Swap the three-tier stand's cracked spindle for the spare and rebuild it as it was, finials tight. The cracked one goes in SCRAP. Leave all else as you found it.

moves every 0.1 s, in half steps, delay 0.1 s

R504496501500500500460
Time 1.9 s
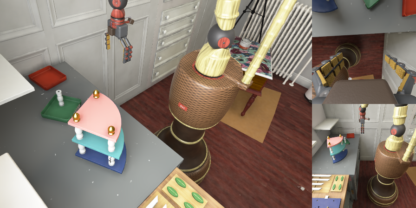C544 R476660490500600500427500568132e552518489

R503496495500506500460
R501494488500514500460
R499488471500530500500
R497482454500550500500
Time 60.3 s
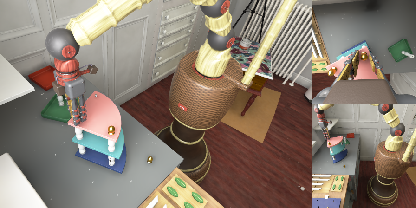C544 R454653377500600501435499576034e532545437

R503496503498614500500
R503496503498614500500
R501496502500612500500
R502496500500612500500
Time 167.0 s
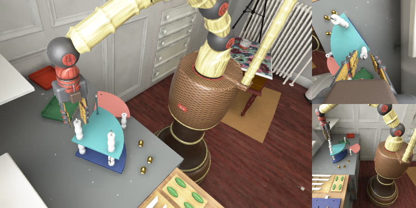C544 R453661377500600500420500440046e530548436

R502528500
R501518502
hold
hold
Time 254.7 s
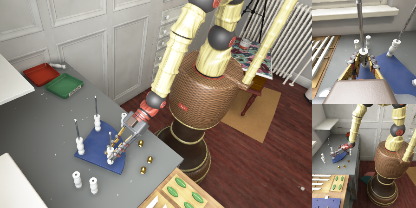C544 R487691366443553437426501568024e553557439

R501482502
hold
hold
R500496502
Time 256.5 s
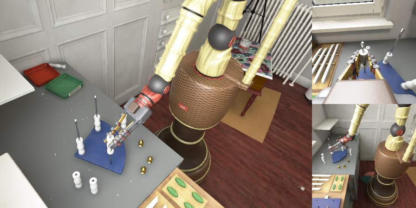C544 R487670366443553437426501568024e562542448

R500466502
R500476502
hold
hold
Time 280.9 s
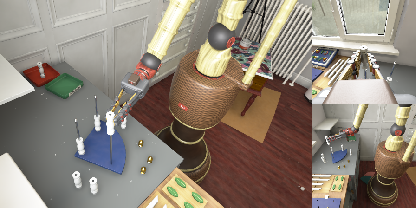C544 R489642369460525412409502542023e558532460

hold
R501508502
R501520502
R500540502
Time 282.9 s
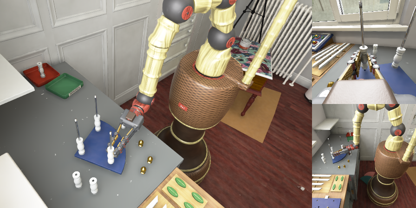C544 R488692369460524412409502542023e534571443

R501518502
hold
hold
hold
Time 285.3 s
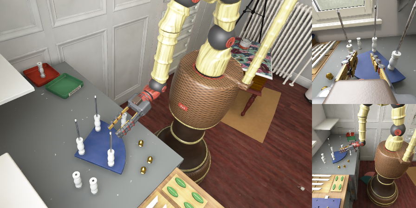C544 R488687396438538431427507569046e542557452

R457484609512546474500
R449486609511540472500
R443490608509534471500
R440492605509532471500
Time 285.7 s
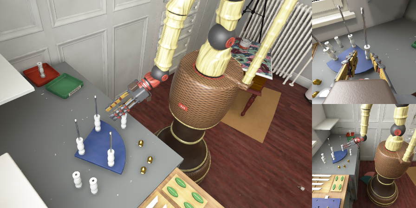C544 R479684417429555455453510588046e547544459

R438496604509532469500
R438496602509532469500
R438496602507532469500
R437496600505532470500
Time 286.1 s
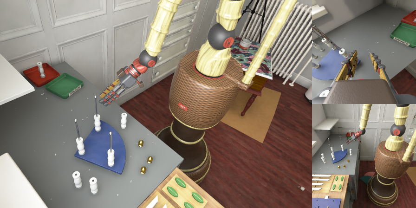C544 R467684437435571473474513596046e546536469

R435496600503532470500
R437498600504532468500
R437494602502532467500
R437494602501530469500
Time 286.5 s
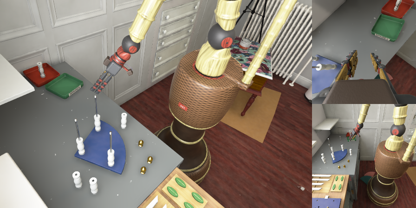C544 R455684457447584488498513599046e541534476

R435498602501530469500
R432504603499528469500
R429510598499528469500
R428518588499526471500
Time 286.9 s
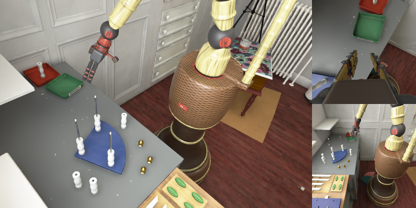C544 R442685476465594497520511597046e531537484

R424528576501524471500
R420536567500520473500
R422540558500518475500
R429540549499516477500
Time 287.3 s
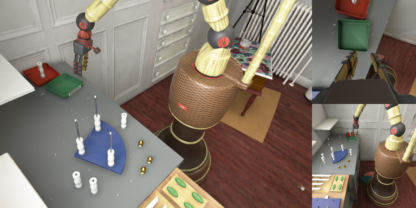C544 R426691492486599500538505592046e514551491

R446538536500512484500
R463534526500508490500
R483528512501504496500
R493518504500502500500
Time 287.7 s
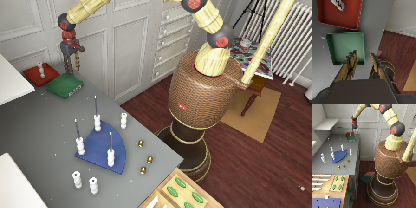C544 R414700500500600500546500589046e501570495

hold
hold
R502496500
hold
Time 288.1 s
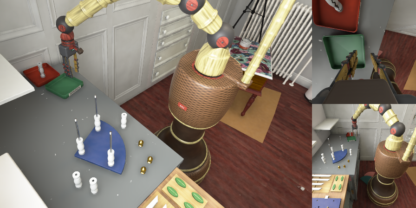C544 R412703501500600500547500588046e500573496

hold
hold
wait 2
R504494499
R505494497
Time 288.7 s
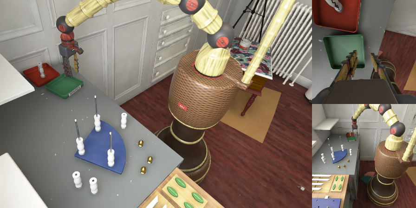C544 R412703501500600500547500588046e500573496

hold
hold
hold
R504504501500500500474
R504512501
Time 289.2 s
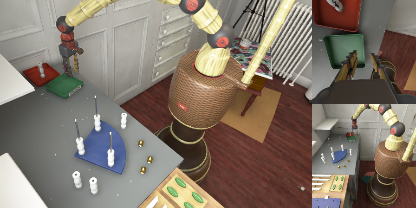C544 R413703501500600500547500588046e500573495

R501520502
R500524502
R501528502
R503528503
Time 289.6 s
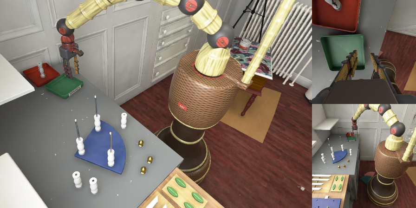C544 R412707501501600500547500588043e499576496

R501520502
R501514502
hold
hold
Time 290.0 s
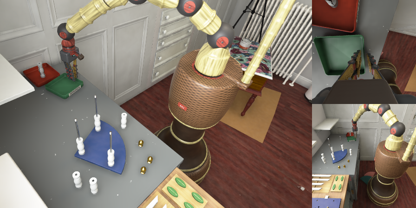C544 R412712501500600500547500588020e497579496

hold
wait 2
R502496500500500500489
hold
hold
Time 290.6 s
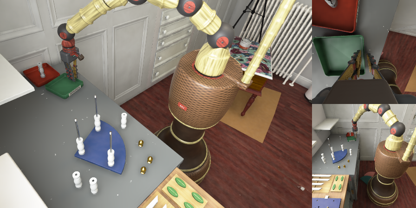C544 R412713501500600500547500588020e497580496

R504496499
hold
hold
hold
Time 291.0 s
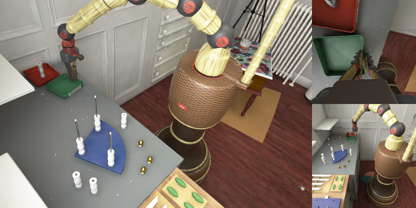C544 R412713501500600500547500588007e497580496

hold
R504496493500498502500
R505496481500496502500
R506496465500492500500
R505496452500490500500
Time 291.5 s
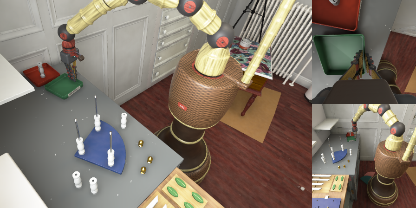C544 R413713499500600500545500589008e497579495

R507496446500488500500
R507496446500488500500
R509496447500488500500
R506496448500488500500
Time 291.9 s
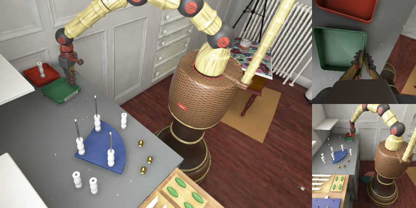C544 R413713488500600500538500593008e498578490

R507496446500488500500
R507496446500488500500
R509496445500488502500
R509494447498488501500
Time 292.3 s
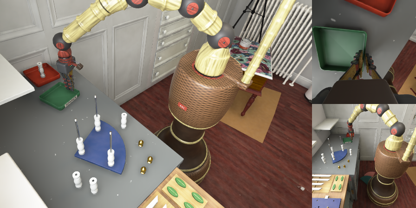C544 R414713478500600501530499595008e498578484

R507494446498488500500
R506496448500488500500
R506496448500490500500
R507496452500490500500
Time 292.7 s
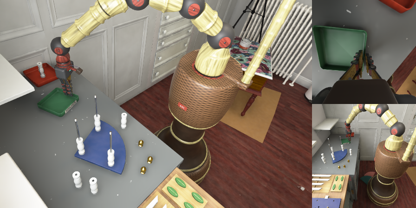C544 R415713467500600501522499597008e498578478

R506494465498492500500
R506496477
hold
R502496499500498500500
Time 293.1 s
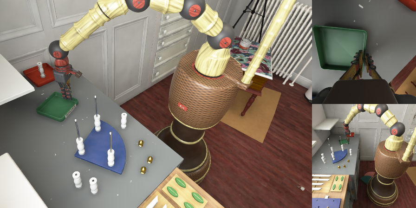C544 R416713460500600500518500598008e499578474

R502496500
hold
hold
hold
R504496499500498502500
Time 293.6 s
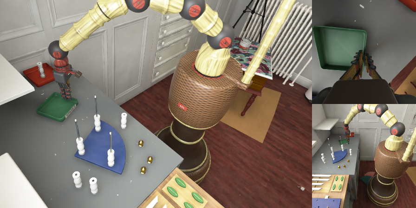C544 R416713460500600500517500598008e499578474

R506496499
R508496500500496500500
R508496500500494500500
R509496498500492500500
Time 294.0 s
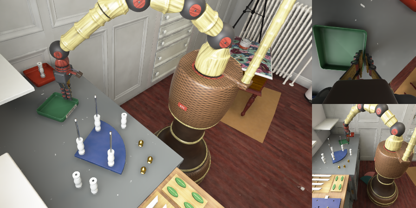C544 R416713460500600500516500599008e499578473

R509496498500494500500
R509496498500494500500
R508496500500494500500
R508496500500492500500
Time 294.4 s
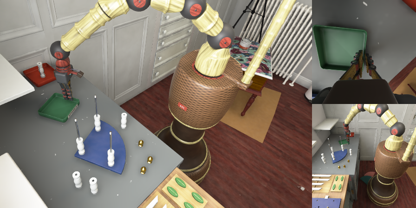C544 R417713460500600500511500599008e500577473

R508496500500492500500
R509496498500494500500
R507496498500494500500
R507496498500494500500
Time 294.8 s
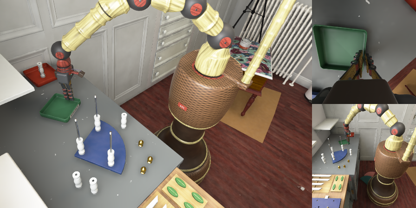C544 R419713460500600500507500600008e500576473

hold
R504496499500498500500
hold
hold
R504496501500500500514
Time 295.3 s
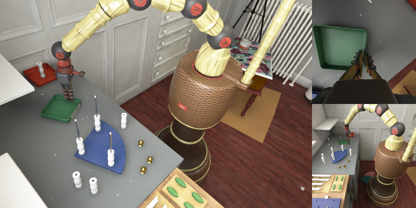C544 R419713460500600500504500600008e500576473

hold
hold
hold
hold
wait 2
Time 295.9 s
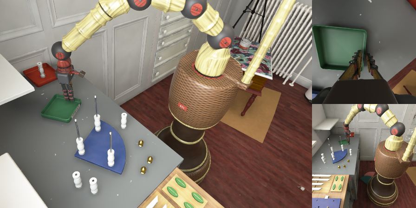C544 R419713460501600500504500600019e500576473

hold
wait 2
R502486500
R502474500
R500454500500498502500
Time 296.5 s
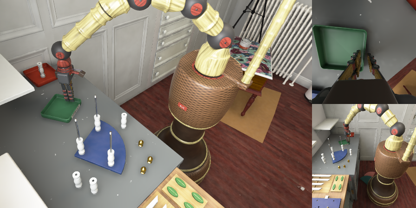C544 R419712460501600500504500600022e500576473

R499442504500496502500
R488440514499488504500
R473450526501480506500
R452464544500468508500
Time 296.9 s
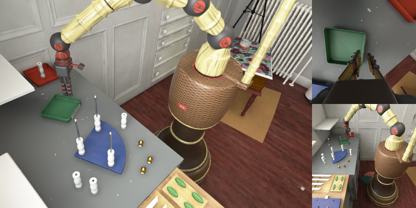C544 R417702461498600500499500600022e503569474

R435470558502458511500
R424478568503448513500
R422482570505444515500
R422492570506444516500
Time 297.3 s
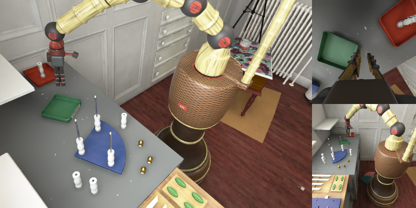C544 R403697473491600499469498595022e500571480

R420498569508446518500
R427506565510450517500
R437508557511454515500
R450508544509464513500
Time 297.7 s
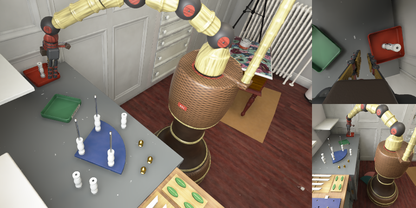C544 R388698486482598499438489577022e496580487

R463510532508474510500
R481512518505484505500
R494512509503492503500
R500504502
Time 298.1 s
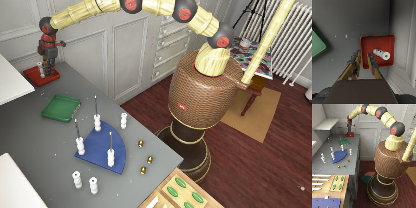C544 R381701492477597500426483565022e493588491

R504500499
hold
hold
hold
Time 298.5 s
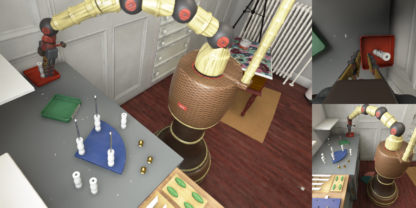C544 R381702492477597500426482565022e493588491

R502504500
R502514500
R504526499
R502530499
R502532499
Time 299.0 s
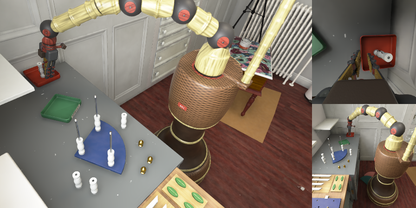C544 R380705492477597500426482565022e492591491

R504530499
R509520498500498502500
R517512496
R522500493502496500500
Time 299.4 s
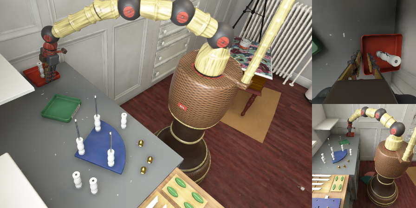C544 R381712492477597500426482565022e491595491

R525496492502496500500
R523496491502496500500
R522496493500496500500
R522498493500494500500
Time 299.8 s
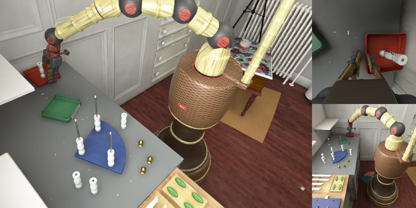C544 R385713490476597501424481563022e493591490

R524496493
R525496492500496500500
R525496492500496498500
R523496491502494499500
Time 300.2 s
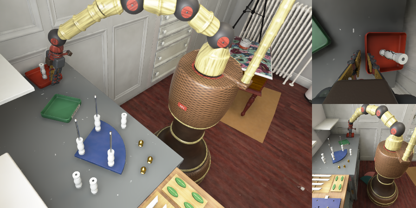C544 R389713489476597500423481560022e494587489

R522496493
R520496493500496500500
R518496494500496500500
R513496497
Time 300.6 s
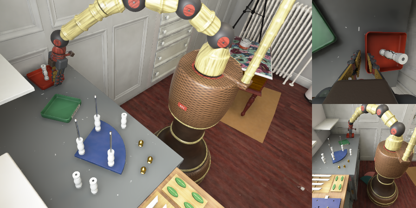C544 R392713487476597500421480558022e496584488

hold
hold
R500488502
R499474504
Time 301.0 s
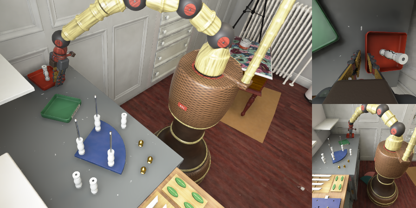C544 R394713487476597500420480556022e496583488

R499450504
R508436502500502500500
R522432501499506498500
R542442506497514495500
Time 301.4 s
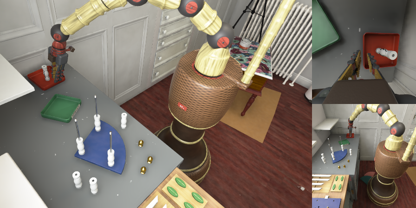C544 R393705487476597500420480557022e498578488

R568458516496526493500
R590470526494534490500
R606478529493540488500
R612480531493544488500
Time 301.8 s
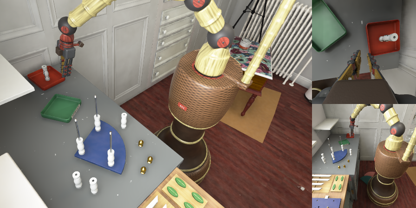C544 R408696491481598501431486571022e504565490

R616488530493544488500
R617494528495542488500
R617502526495540486500
R618506524495540486500
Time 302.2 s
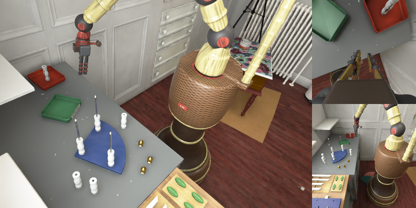C544 R430694496488599501454494589022e514553493

R618508524497540487500
R618510524497540487500
R618514524498538489500
R616522524498538491500
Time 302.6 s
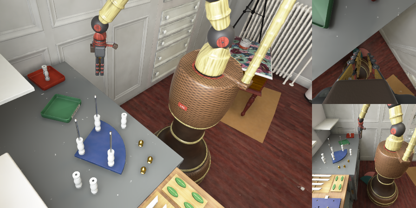C544 R453696501496600500480499598022e522546495

R614534521499534494500
R608542520499530496500
R601546516501524496500
R591542516500522498500
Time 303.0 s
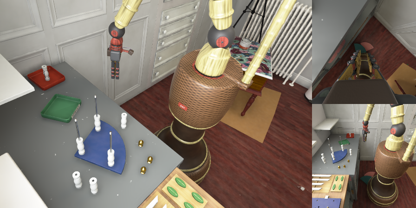C544 R475704505499600500503500600022e527543498

R575536512500518498500
R559528510500516500500
R542518506500510500500
R528510505500506500500
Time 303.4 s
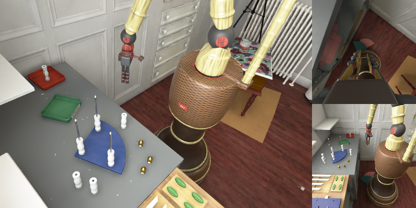C544 R489711507499600500515500599022e529544501

R514502501
hold
hold
hold
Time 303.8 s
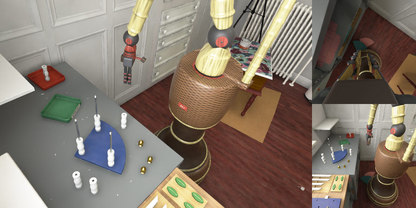C544 R492712508500600500517500599022e529545501

R502498500
hold
R501500502
hold
R502498500
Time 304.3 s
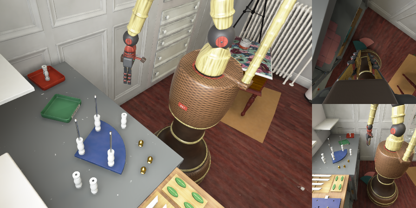C544 R491712508500600500517500599022e529545502

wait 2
R502496500500500500540
R502496500500500500540
R502496500500500500540
R502498500500500500540
R502498500500500500540
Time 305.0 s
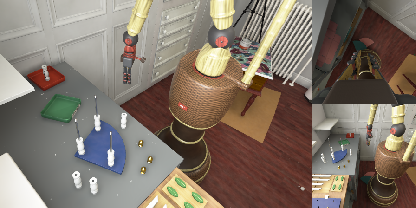C544 R491712508500600500517500599022e529545502

R502498500500500500540
R502496499500500500540
R504496499500500500540
R504496501500500500540
